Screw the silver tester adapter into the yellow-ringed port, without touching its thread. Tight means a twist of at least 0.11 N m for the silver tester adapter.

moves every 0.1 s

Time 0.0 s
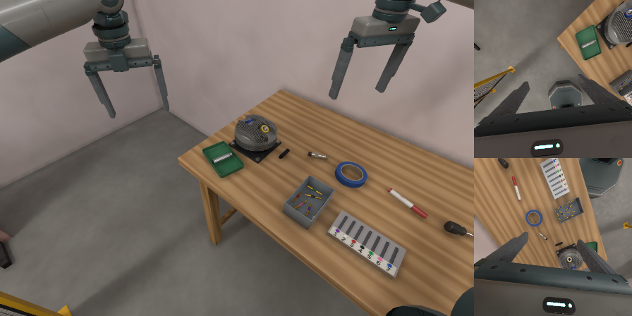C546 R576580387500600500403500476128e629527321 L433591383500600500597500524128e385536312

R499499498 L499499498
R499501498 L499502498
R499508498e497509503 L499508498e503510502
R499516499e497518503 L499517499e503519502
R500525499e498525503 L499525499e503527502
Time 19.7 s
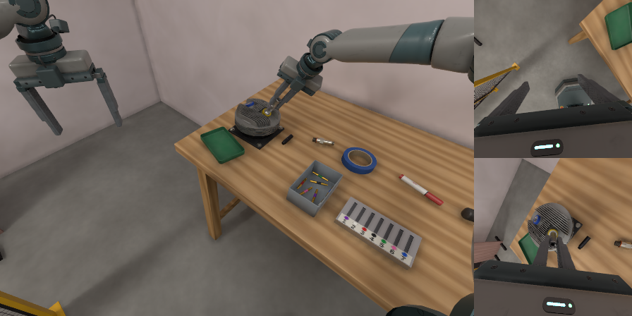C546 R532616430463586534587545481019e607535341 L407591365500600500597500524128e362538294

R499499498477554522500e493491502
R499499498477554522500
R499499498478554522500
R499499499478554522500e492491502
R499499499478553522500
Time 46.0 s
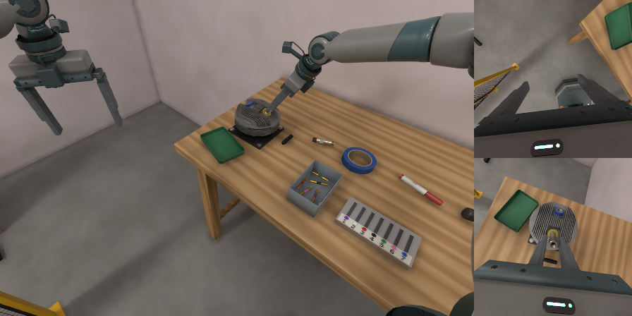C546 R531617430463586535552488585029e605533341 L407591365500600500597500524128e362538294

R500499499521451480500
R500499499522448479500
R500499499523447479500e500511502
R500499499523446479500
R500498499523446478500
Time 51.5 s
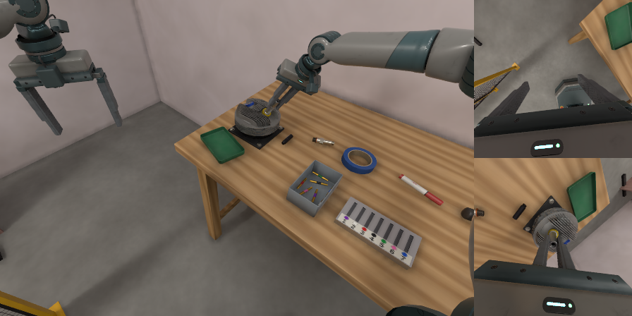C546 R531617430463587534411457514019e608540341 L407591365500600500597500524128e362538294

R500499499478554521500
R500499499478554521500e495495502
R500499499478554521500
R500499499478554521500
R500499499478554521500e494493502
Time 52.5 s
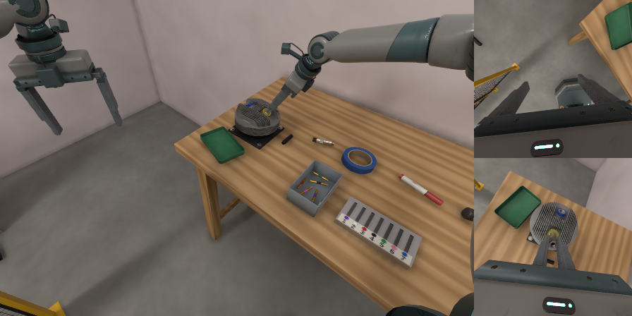C546 R531617430463587534553490584019e605533342 L407591365500600500597500524128e362537294

hold
hold
hold
hold
R500499499501500500510
hold
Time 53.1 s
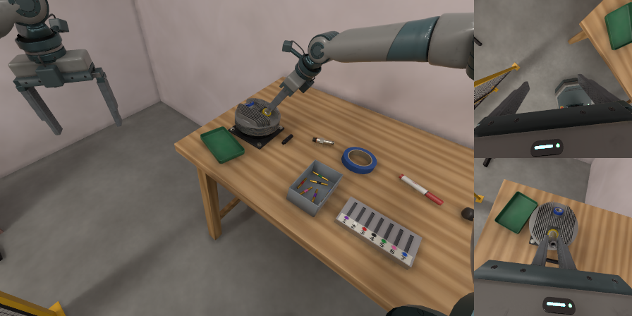C546 R531617430463587534560494580029e605533342 L407591365500600500597500524128e362537294

hold
hold
R499498498503495498500
R499498498510478491500
R499499498517461485500e499509503
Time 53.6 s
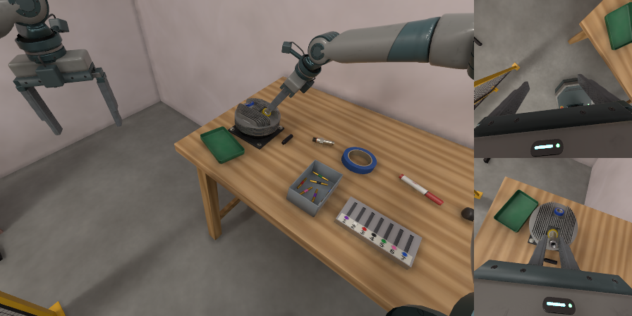C546 R531617430463586535552488585029e605533341 L407591365500600500597500524128e362537294

R500499499521450480500
R500499499522447479500
R500499499523447479500e500511502
R501499499523447479500
R500499498523446479500
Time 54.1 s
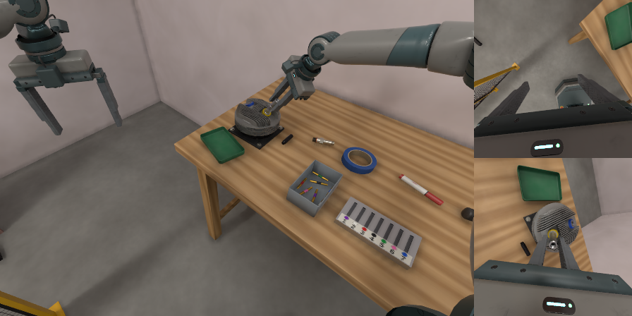C546 R531617430463586534469454583029e607537341 L407591365500600500597500524128e362538294

R500499498523446478500e499509502
R500499499523446478500
R500499499523447479500
R499499499523447479500e499507501
R500499499523447479500
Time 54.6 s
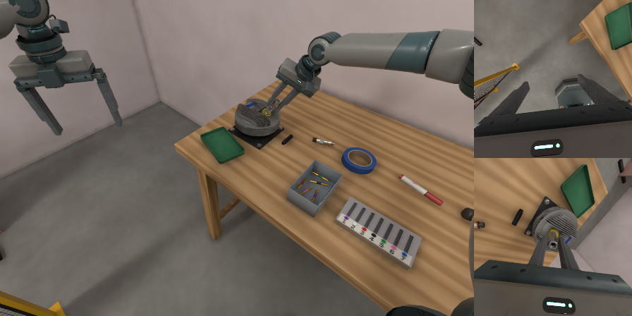C546 R531618430463586534410457511029e608541341 L407591365500600500597500524128e362538294

R500498499524446479500
R500498498523446478500e498507502
R500498499523446478500
R499499499523447478500e497505502
R500500499523447479500
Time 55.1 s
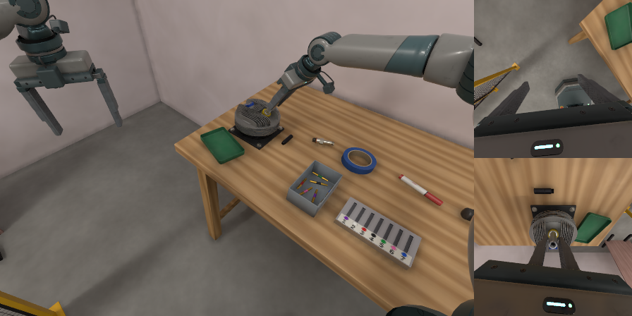C546 R531618430463586534429498429029e609544341 L407591365500600500597500524128e362538294

R500499499523446479500e498504501
R500499498523446479500
R499498499524446479500
R499498499524447479500e498506502
R500499499524447479500
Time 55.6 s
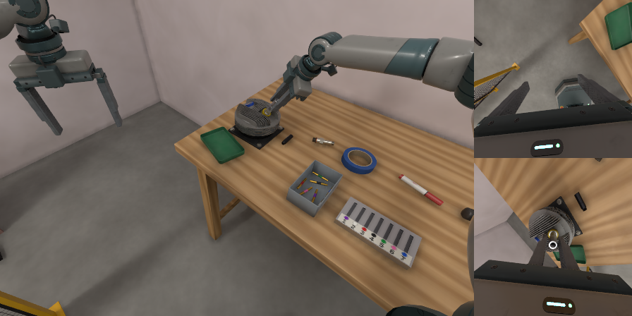C546 R531618430463586535510541409029e609546341 L407591365500600500597500524128e362538294

R500499498523447479500
R500499498523446478500e497503501
R500499499523446478500
R499498499523446479500
R499498499523447479500e497504502
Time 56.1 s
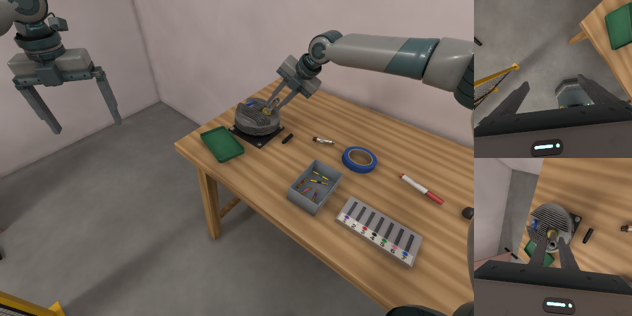C546 R531616430463586534582548468029e609546341 L407590365500600500597500524128e362537294

R500499498521452481500
R500499498514469487500
hold
R500498499502496499500
R500498499500499500471
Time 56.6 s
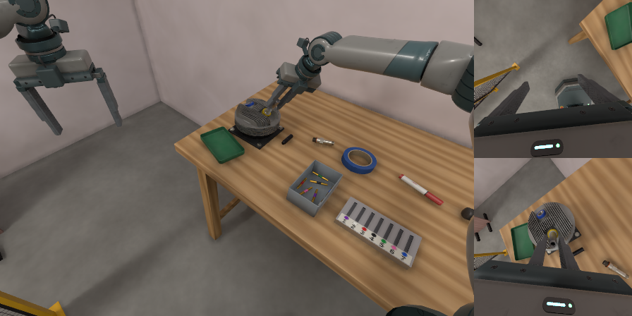C546 R531617430463586534593533516029e610547341 L407591365500600500597500524128e362538294

hold
hold
R500499499
R500499499498506502500
R500499499491522509500
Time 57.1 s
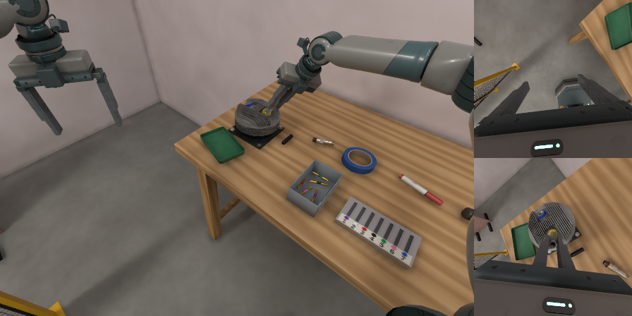C546 R531617430463586534593534514019e610547341 L407591365500600500597500524128e362538294

R500499499484539516500e497499502
R500499499479550520500
R500499499478553521500
R500499499477553521500e496498502
R500499499477553522500
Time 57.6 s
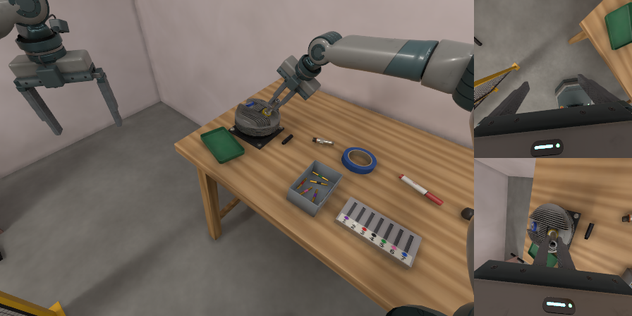C546 R531617430463586534564550441019e609546341 L407591365500600500597500524128e362538294

R500499499478554522500e496497503
R500499499477554522500
R500499499478554522500e497495501
R500499499478554522500
R500499499478554522500
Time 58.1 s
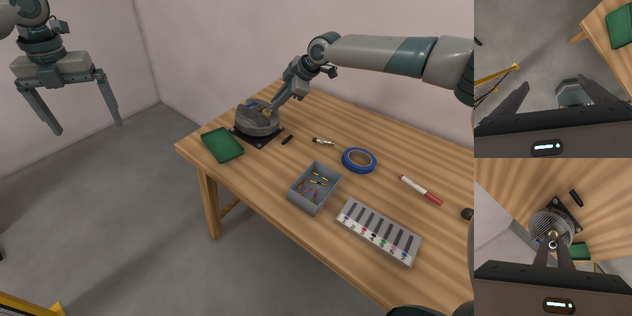C546 R531617430463587534489532406019e609544341 L407591365500600500597500524128e362538294

R500499499478554522500e497499502
R500499499478554522500
R500499499478554522500e497495501
R500499498478554522500
R500499498478553521500
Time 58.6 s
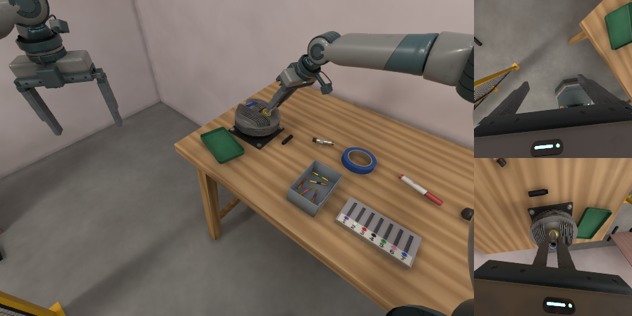C546 R531617430463587534414482453019e608542341 L407591365500600500597500524128e362538294

R500499498478553521500e497497501
R500499498478554521500
R500499498478554521500e495494502
R500499498478554521500
R500499498478554521500
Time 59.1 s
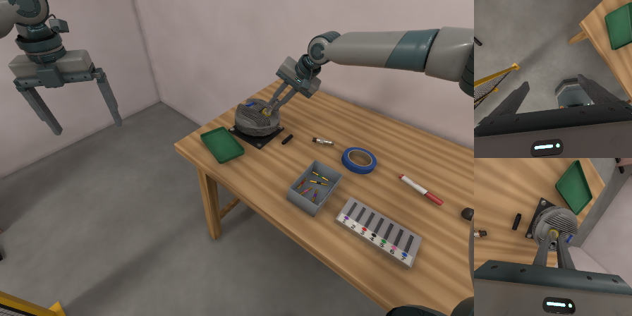C546 R531617430463587534422451540019e607539341 L407591365500600500597500524128e362537294

R499499498478554521500e495495502
R499499498478554521500
R499499498478554521500e493493503
R499499498478554521500
R499499498478554521500e493491502
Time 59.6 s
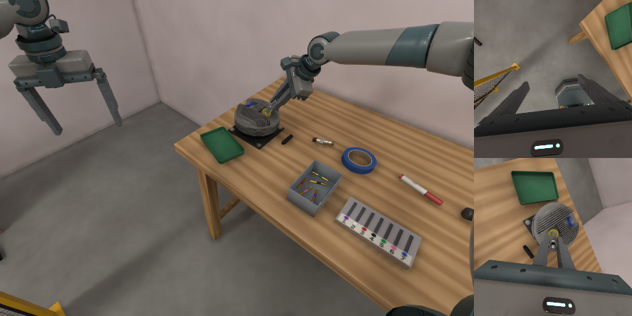C546 R531617430463587534498463593019e606536342 L407591365500600500597500524128e362538294

R499499499478554521500
R499499499480548519500
R499499499487532513500
hold
hold
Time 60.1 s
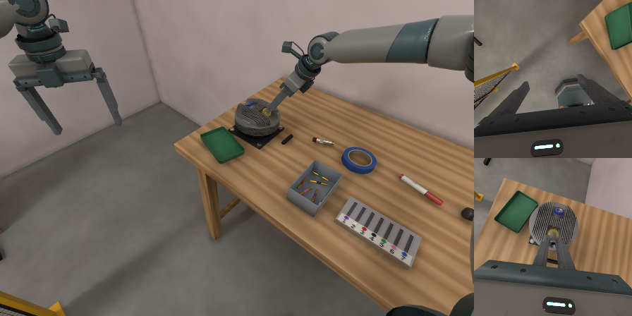C546 R531617430463587534559494581019e605534342 L407591365500600500597500524128e362537294

hold
hold
R499499499501500500510
hold
hold
hold
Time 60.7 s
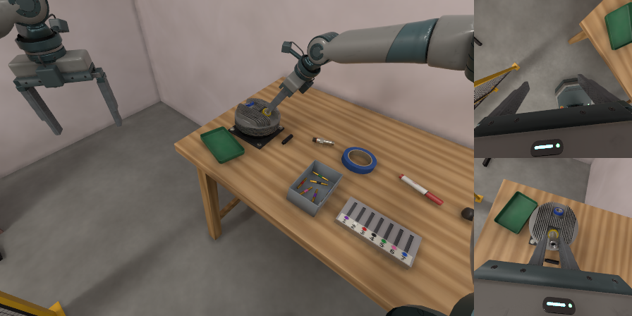C546 R531618430463586534559493580029e605534342 L407591365500600500597500524128e362537294

R501498498503495498500e497500502
R501498498510478491500
R500498499517461484500
R500499499521450480500e500511502
R500500499522447479500
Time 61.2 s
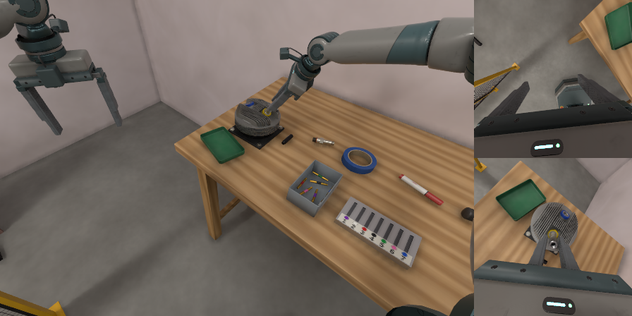C546 R531617430463586535522472593029e606535342 L407591365500600500597500524128e362538294

R500499499523446479500
R500499498523446479500e500511502
R500499499523447479500
R500498499523447479500
R500499499523447478500e498508502
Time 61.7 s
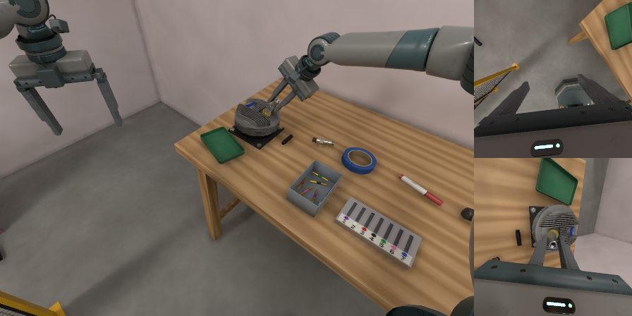C546 R531618430463586534438450560029e607539341 L407591365500600500597500524128e362538294

R500499499523446478500
R499498498523446478500e498507502
R500499498523446479500
R500499498523446479500e499506501
R500499499523447479500
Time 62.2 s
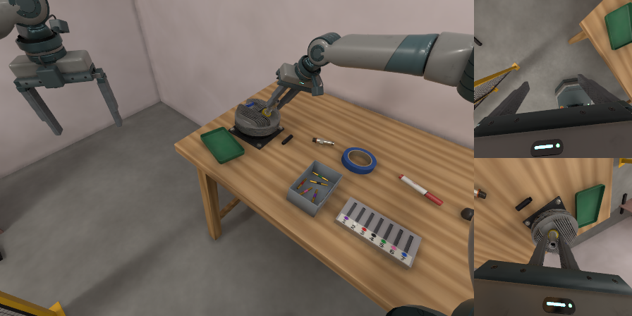C546 R531618430463586534408471474029e608542341 L407591365500600500597500524128e362538294

R500498499524447479500
R500499499524446479500e498505502
R500499499523446478500
R499498499523447478500
R499499498523447478500
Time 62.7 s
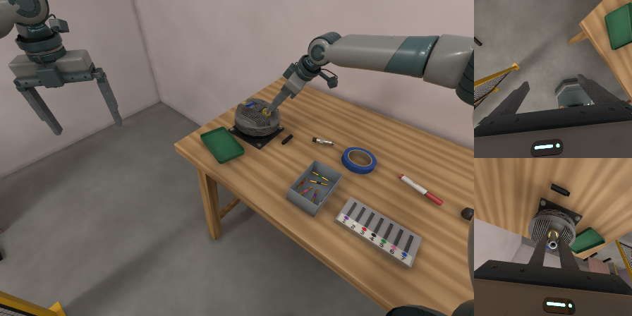C546 R531617430463586535450513414029e609544341 L407591365500600500597500524128e362538294

R500499498523446479500e498507502
R500499499523446479500
R500499499523446479500
R500499499524447479500e497503502
R500499499524447479500
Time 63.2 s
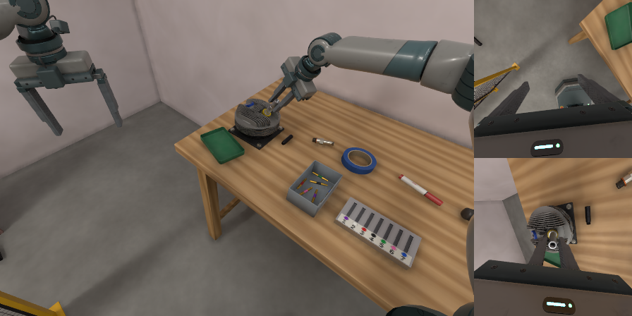C546 R531618430463586534545549425029e609546341 L407591365500600500597500524128e362538294

R499498499524447479500
R499498498523446478500
R500499498523446478500e497505502
R500499499521452481500
R500499499514469488500
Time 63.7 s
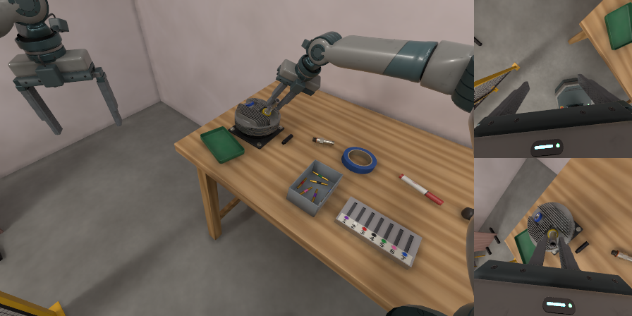C546 R531618430463586534592538503029e609548341 L407591365500600500597500524128e362537294

hold
R500498499502496498500
R500498499500499500471
hold
R499499498
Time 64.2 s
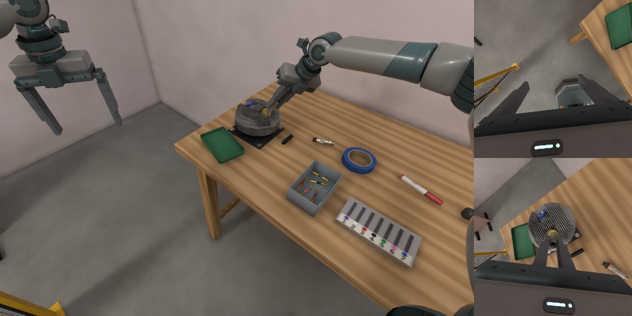C546 R531617430463586534593533517019e610548341 L407591365500600500597500524128e362538294

hold
R500499498498506502500
R500499498490522509500e496497502
R500499498483539516500
R500499498479549520500
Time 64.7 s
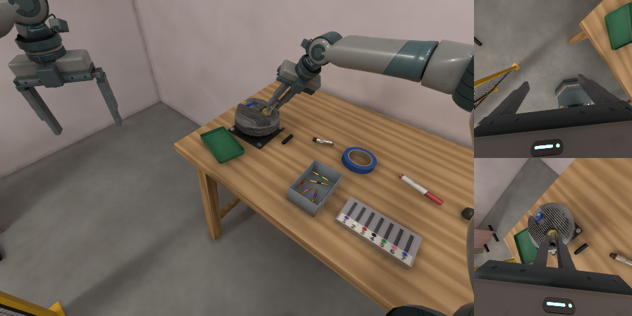C546 R531617430463586535590542491019e610547341 L407590365500600500597500524128e362537294

R500499499477552521500
R499499499477553522500e496498502
R499499498477554522500
R499499499477554522500
R500499499477553522500e496497502
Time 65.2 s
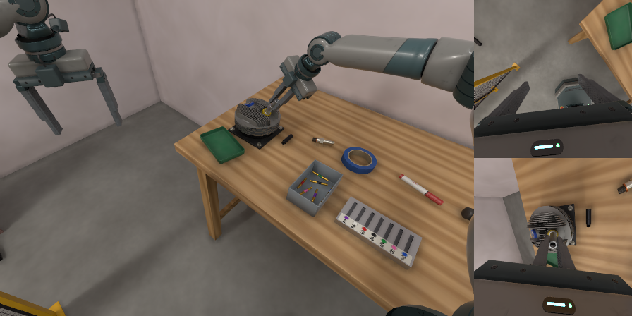C546 R531617430464587534534547418019e609545341 L407590365500600500597500524128e362537294

R500499499478553522500
R500499499478554522500
R500499499478554522500
R500499499478554522500e498499501
R500499499478554522500
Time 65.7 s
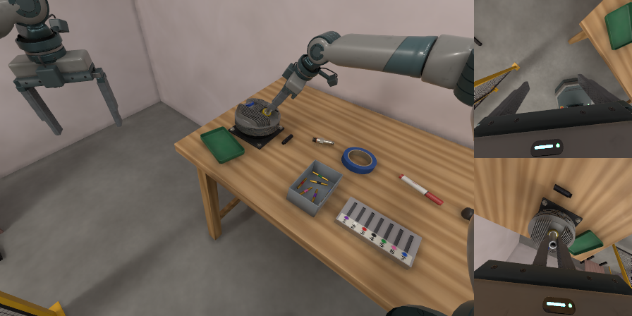C546 R531618430464587534448511415019e608544341 L407591365500600500597500524128e362538294

R500499499478554522500e497495501
R500499499479554522500
R500499499479554522500
R500499499478554522500e497496501
R500499499478554521500
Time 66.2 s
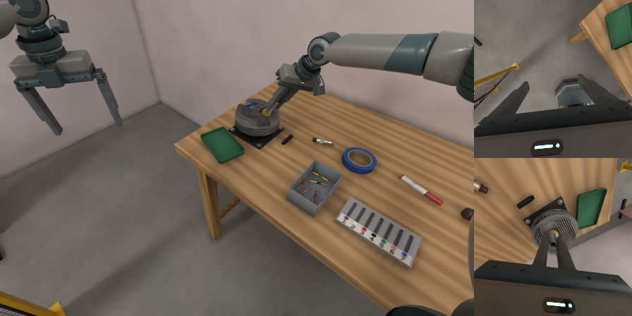C546 R531618430463587534407466486019e608542341 L407591365500600500597500524128e362538294

R500499499478554521500
R500499499478554521500
R500499499478554521500e495495502
R500499499478554521500
R500499499478554521500e494492502
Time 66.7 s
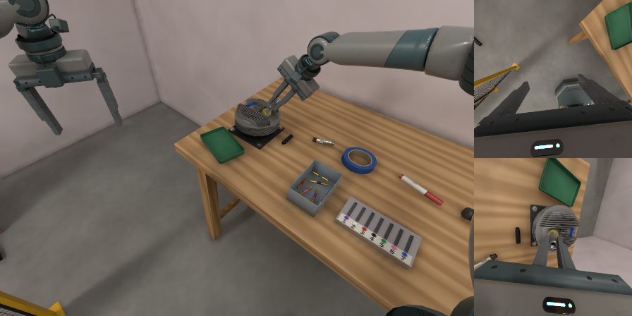C546 R531618430463587534447451569019e607539342 L407591365500600500597500524128e362537294

R500499499478554521500
R500499499478554521500
R500499499478554521500e494493502
R500499499478554521500
R500499499480548519500
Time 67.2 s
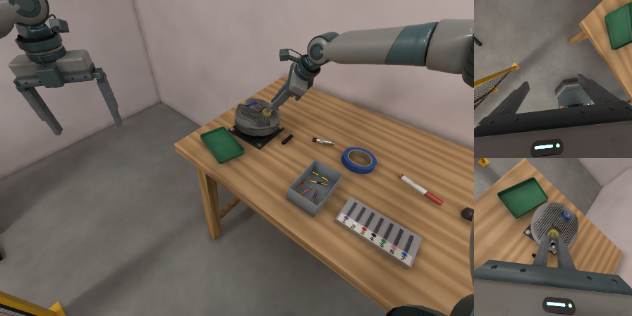C546 R531618430463587534533478592019e605535342 L407591365500600500597500524128e362538294

R500499499487531513500
R500499499495515506500
hold
hold
hold
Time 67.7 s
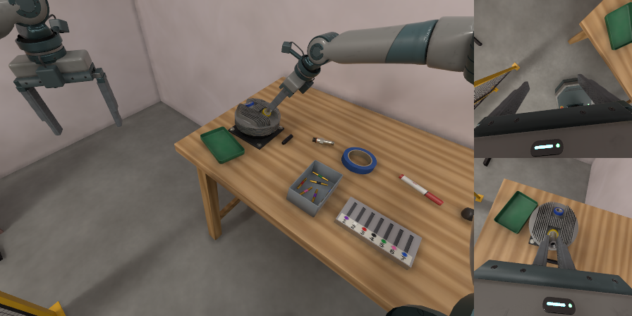C546 R531618430463587534559494581019e605534342 L407591365500600500597500524128e362538294

R500499499501500500510
hold
hold
hold
R499498498503494498500e496499502
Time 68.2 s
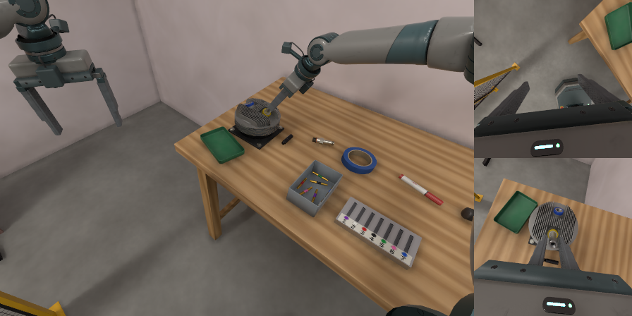C546 R531618430463586534558493581029e605534342 L407591365500600500597500524128e362538294

R499499498510478491500
R499499498517461485500
R500499499521451480500
R501499499523447479500e500511502
R501498499523447479500
